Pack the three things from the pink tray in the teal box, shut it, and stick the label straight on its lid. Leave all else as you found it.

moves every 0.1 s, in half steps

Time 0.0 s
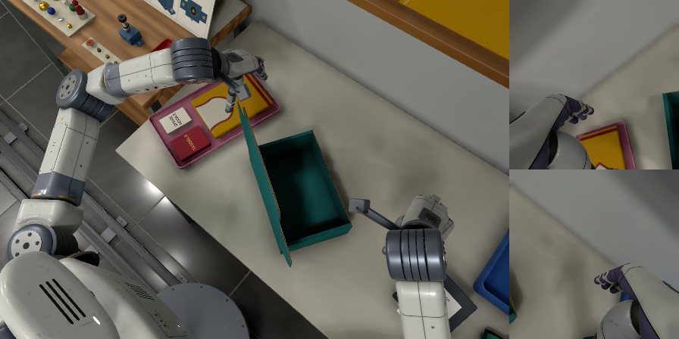C566 R562682297500600500566500575096t515488623i521606624m504606625r487607622l472604602e556678209 L485682378500600500434500425096t515512623i521394624m504394625r487393622l472396602e396673372

hold
hold
Li501500500r500511501l500502501
Li502500500m501500500r500542494l502524507
Li502500500m502500500r502563467l506554496
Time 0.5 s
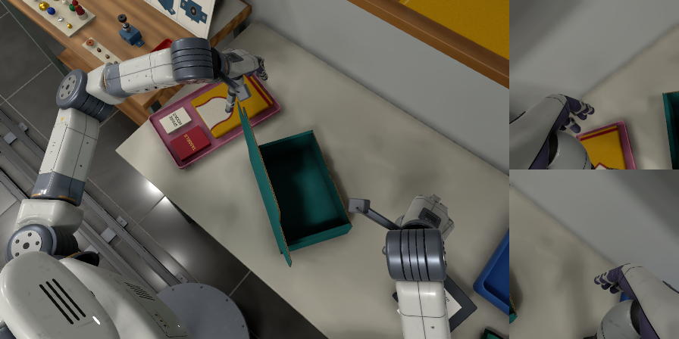C566 R562682297500600500566500575096t515488623i521606624m504606625r487607622l472604602e556678209 L485682378500600500434500425096t515512623i522395624m505394625r487425619l473412608e396673372

Lr503549448l507560468
Ll505537455
Ll501510466
Ll500500486
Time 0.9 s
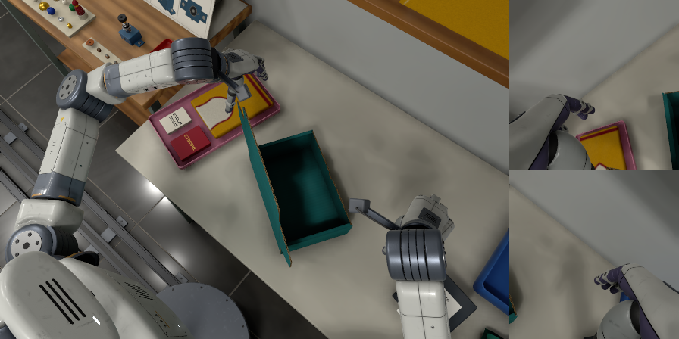C566 R562682297500600500566500575096t515488623i521606624m504606625r487607622l472604602e556678209 L485682378500600500434500425096t515512623i523394624m506394625r490460571l479462564e396673372

Lr500500498l500498495
Lr500499496l500499497
Ri501500500r500489501l500498501
Ri502500500m501500500r500458494l502476507 Lr500500498
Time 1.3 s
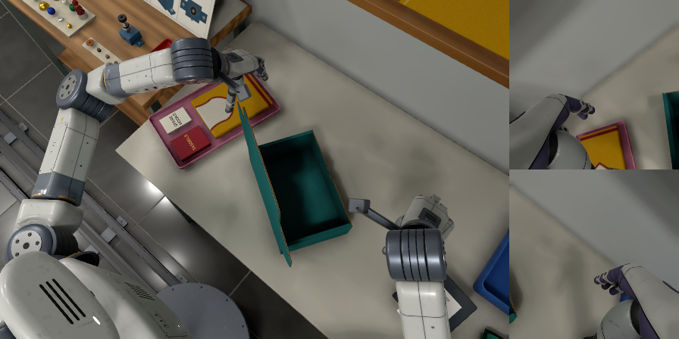C566 R562682297500600500566500575096t515488623i522605624m504606625r487598622l472602604e556678209 L485682378500600500434500425096t515512623i523394624m506394625r490459567l478461560e396673372

Ri502500500m502500500r502437467l506446496 Lr500500499
Rm502500500r503451448l507440468
Rl505463455
Rl501490466
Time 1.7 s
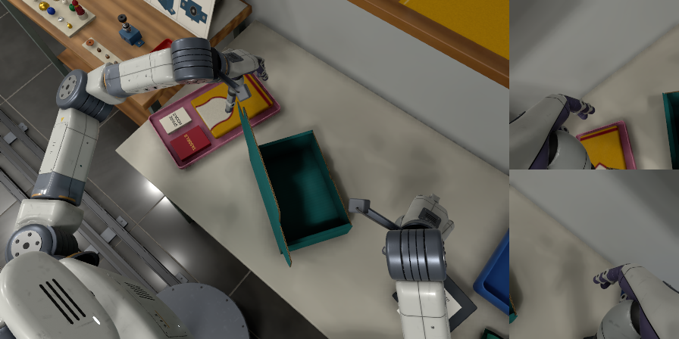C566 R562682297500600500566500575096t515488623i523606624m506606625r490540572l479537570e556678209 L485682378500600500434500425096t515512623i523394624m506394625r490460566l478461560e396673372

Rl500500486
Rr500500498l500502495
R500496500r500501496l500501497 L500496500
R500486500e500486500 L500486500e500486500
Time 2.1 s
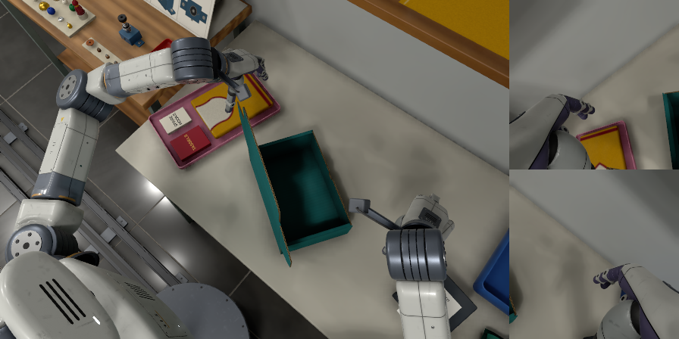C566 R562682297500600500566500575096t515488623i523606624m506606625r490540568l478539560e556678209 L485682378500600500434500425096t515512623i523394624m506394625r490460566l478461560e396673372

R500472500r500500498e500472500 L500472500e500472500
R500458500r500500499e500458500 L500458500e500458500
R499448499e500452503 L500448500e503452500
R500442500e500448503 L500442500e503446500
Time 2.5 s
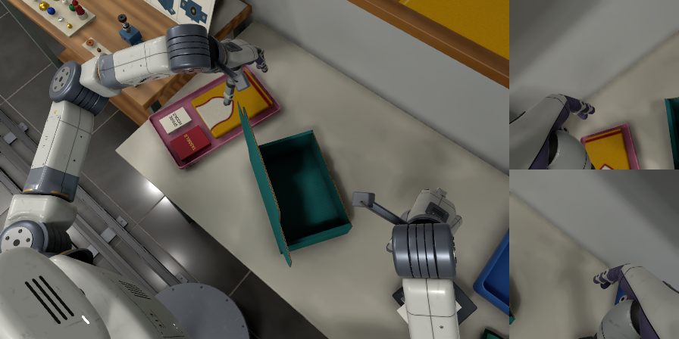C566 R562673296500600500566500575096t515488623i523606624m506606625r490540566l478539560e556671209 L485673378500600500434500425096t515512623i523394624m506394625r490460566l478461560e397666372

R500446500e500448503 L500444500e500448500
R500448500e500448500 L500448500e500448500
R500448500e500448500 L500448500e500448500
R500450500e500448500 L500450500e500450500
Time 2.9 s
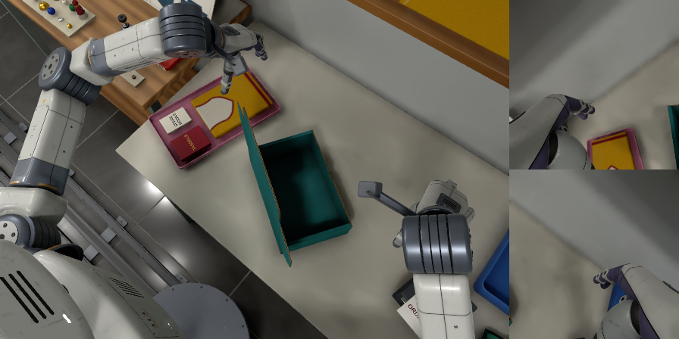C566 R562663296500600500566500575096t515488623i523606624m506606625r490540566l478539560e556661209 L485662378500600500434500425096t515512623i523394624m506394625r490460566l478461560e397656372

R500452500e500450500 L500450500e500450500
R500452500e500450500 L500452500e500452500
R500450500e500452500 L500452500e500452500
R500452500e500452500 L500454500e500454500
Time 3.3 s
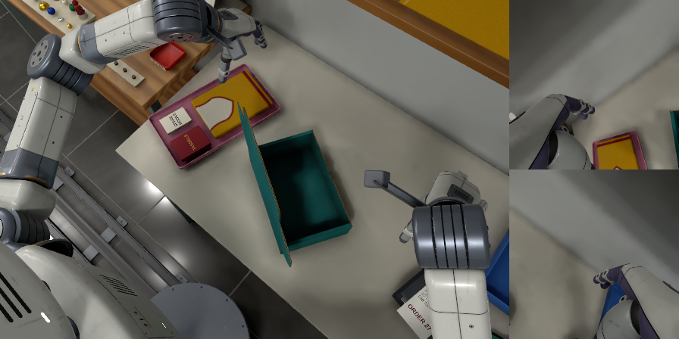C566 R562653296500600500566500575096t515488623i523606624m506606625r490540566l478539560e556651209 L485653378500600500434500425096t515512623i523394624m506394625r490460566l478461560e397646372

R500454500e500454500 L500454500e499452501
R500462500e499456496 L500462500e496456501
R500474500e500466494 L500474500e496468501
hold
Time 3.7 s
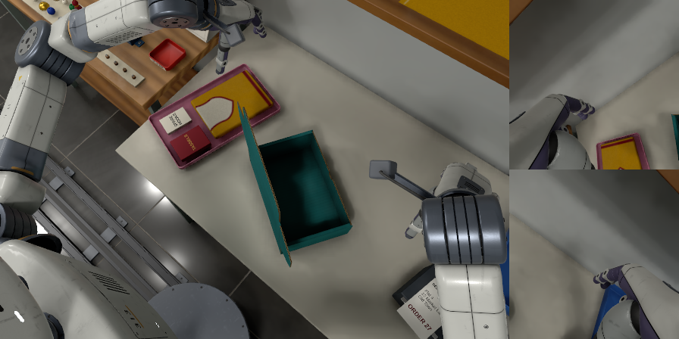C566 R562646296500600500566500575096t515488623i523606624m506606625r490540566l478539560e556643209 L485646378500600500434500425096t515512623i523394624m506394625r490460566l478461560e396638372

hold
hold
hold
hold
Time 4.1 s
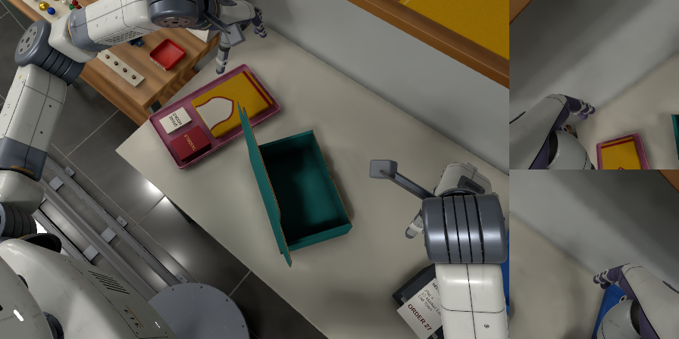C566 R562647297500600500566500575096t515488623i523606624m506606625r490540566l478539560e556643209 L485646378500600500434500425096t515512623i523394624m506394625r490460566l478461560e396638373

hold
B500503506
B500511521
B500520536
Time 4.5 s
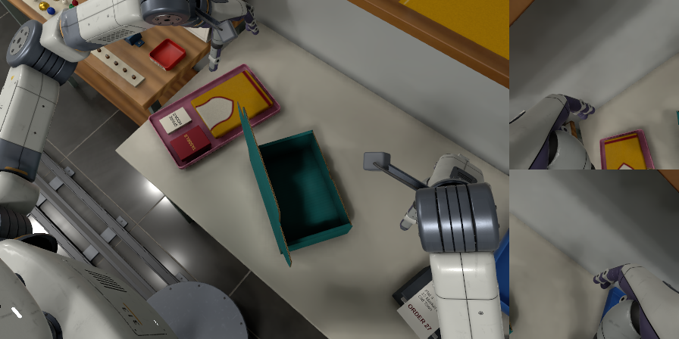C566 R558647303499600500563500578096t515488623i523606624m506606625r490540566l478539560e555642213 L479646382500600500437500422096t515512623i523394624m506394625r490460566l478461560e392638373

B501524543
B501520536
B501510519
hold
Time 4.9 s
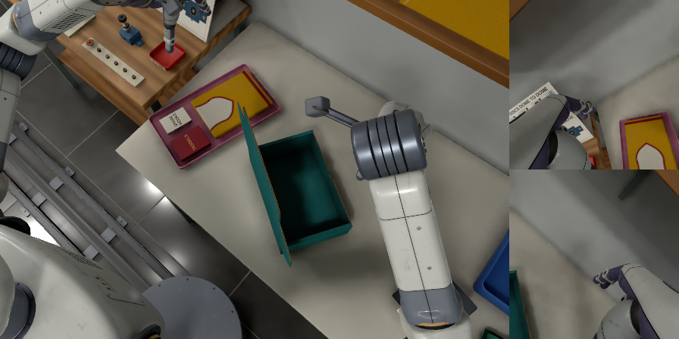C566 R544646322501600499556500583096t515488623i523606624m506606625r490540566l478539560e551642233 L458647394501600499444500417096t515512623i523394624m506394625r490460566l478461560e372638375

hold
hold
hold
hold
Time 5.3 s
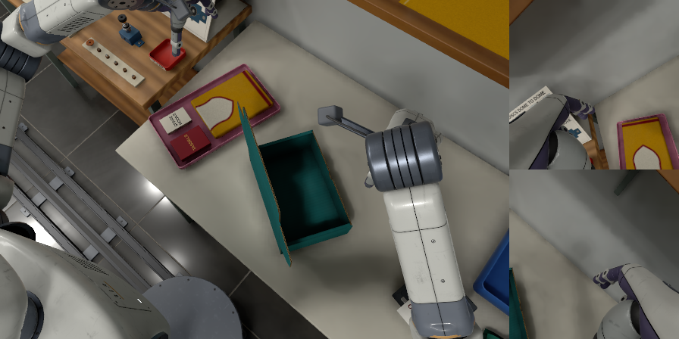C566 R547646320500600500557500582096t515488623i523606624m506606625r490540566l478539560e552642232 L461646392500600500443500418096t515512623i523394624m506394625r490460566l478461560e374637375

hold
hold
hold
hold
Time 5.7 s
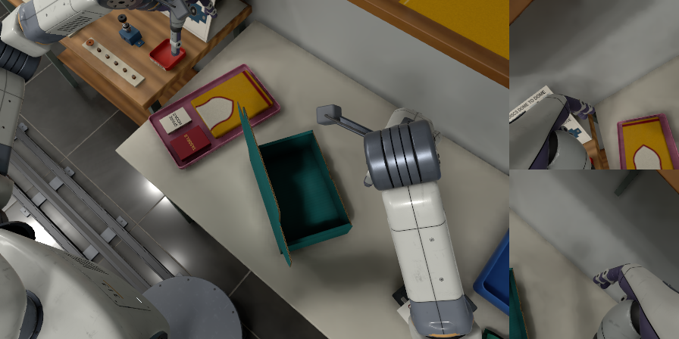C566 R547646319500600500557500582096t515488623i523606624m506606625r490540566l478539560e551642232 L461646392500600500443500418096t515512623i523394624m506394625r490460566l478461560e373637375

hold
R495504503499490498500t500504501i500494501m500495500 L493512500500510500500t500496501i500506501m500505500
R495510503497480500500t500512501i500485501m500488500 L490526500500520500500t500488501i500515501m500512500
R492518503497470500500t500512501i500486501m500488500 L484540499500530500500t500488501i501514501m500512500
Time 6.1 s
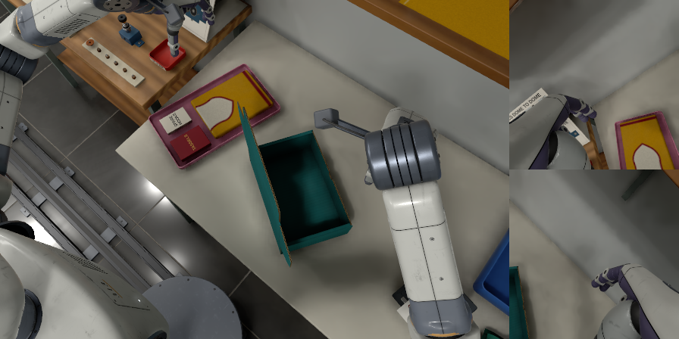C566 R546648320500600499549501587085t515496624i523594626m506598625r490540566l478539560e551643232 L460649392500600500437500423084t515504624i523406626m506402625r490460566l478461560e371639375

R489520505496462501500t500513500i501489500m500488500 L478548501500536500500t500488500i501505500m500512500
R486522508496458501500t500512500i501489500m500488500 L476552500500540500500t500495500i500503500m500505500
R486522508496458501500t500513500i500489500m500488500 L476552500500540500500i500501500m500501500
R487524507496458498500t500513500i500489500m500488500 L478552501499540498500t500492500i500506500m500503500r500500499l501500499
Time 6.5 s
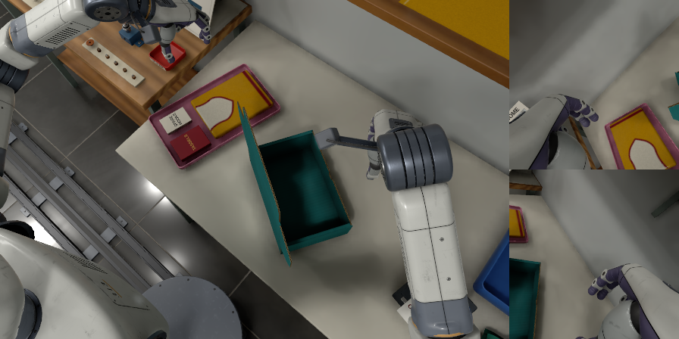C566 R543652321501600496524504597055t515512624i524580626m506583625r490540566l478539560e551646231 L455659392500600500419500442071t515496624i524410626m506409625r490460566l478461560e362646374

R489524505496458498500t500511500i500488500m500488500 L478552501499540498500t500499500i500499500m501500500r500501500l501500500
R487522507494458499500t500510500i500494500m500488500 L477554499500540500500t500492500i500503500m500504500r500500499l500500499
R486522508496458501500t500508500i500494500m500495500 L477554499500542500500t500502500i500499500m500501500r500500501l500500501
R486522508496458501500t500503500m500496500 L478554501500542500500l500500501
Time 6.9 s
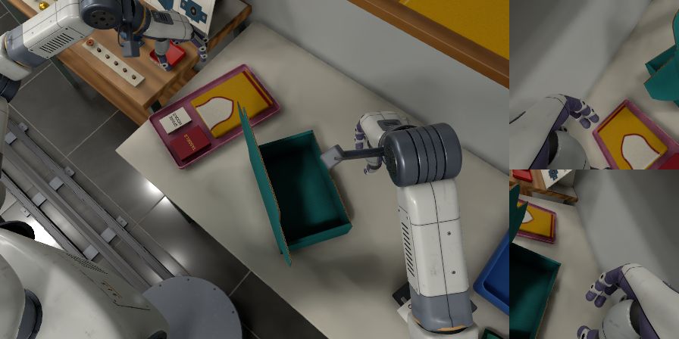C566 R541656322503600494495507600032t515523625i524570626m506571625r490540566l478539560e551648232 L451670392500600500406500467064t515492625i524412626m506412625r490460566l479461560e354653372

R487522507496458501500i500498500m500499500 L477552502500540500500m500499500l501500500
R487522507494458499500t500505499i499496499m500495499r500500499l501500499 L478552501500540500500t500502500
R489522505496460498500t500501500i500499500m500499500r500500499l501500500 L477552499500540500500r500500499l500500499
R487524507496460498500t500506499i500497499m500497499l500500499 L477554499500540500500
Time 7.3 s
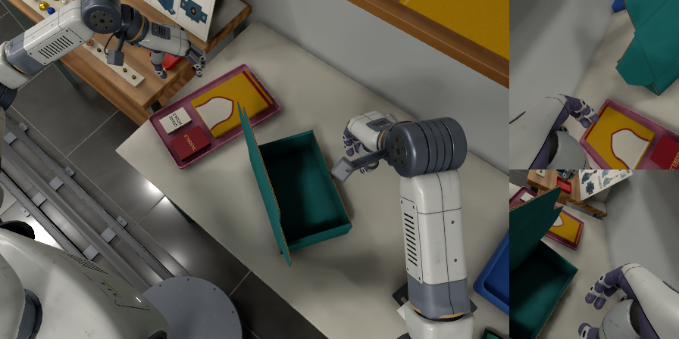C566 R539661324506599492468510594027t515526624i524567625m506568625r490540566l479539560e551650235 L446680391500600500400500493068t515495624i524412626m506412625r490460566l479461559e349657370

R486524505496458501500t500499500i500501500m500501500r500500501l500500501 L476554500500540500500e484514492
R486522505496458501500l500500501 L477554502500542500500
R487522507496458501500l501500500 L478554501500542500500
R487522507494458499500 L477554499500542500500
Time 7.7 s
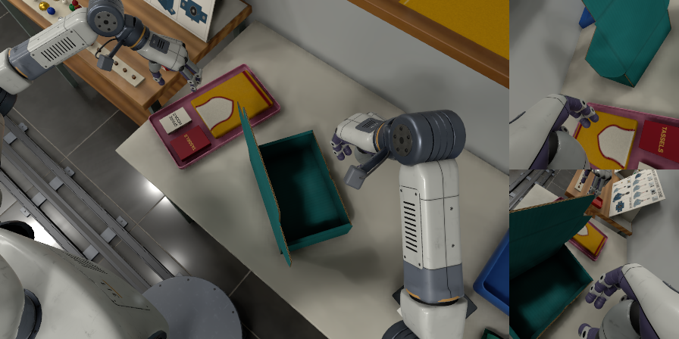C566 R536665325509599491443512581028t515525624i523568625m506568625r490540567l479539560e550652239 L442691392500600500402500521068t515495624i524412626m506412625r490460566l479461559e346661369

R487524507494458499500 L477552499500540500500
R487526507496458498500e495500528 L477552499500540500500
R489530508496458498500 L477552499500540500500
R493536510496458498500 L477552499500542500500
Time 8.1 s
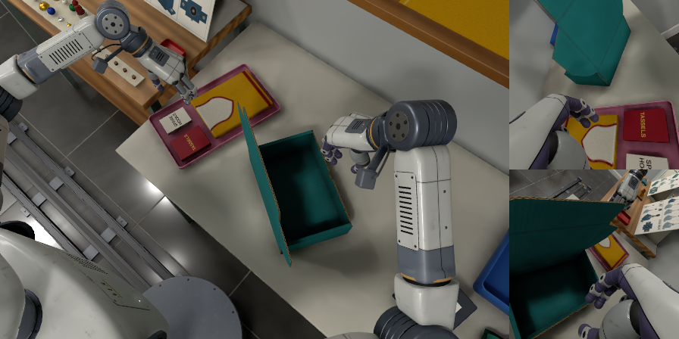C566 R534670326513599491422515561028t515525624i523568625m506568625r490540567l479539560e549653245 L437701391500600500411500546068t515495624i524412626m506412625r490460566l479461559e347665368

R494542512496458498500 L478554501500542500500
R496552515498458497500 L478554501500542500500
R497558517499458496500 L477554499500540500500
R498562518499458496500 L477552499500540500500
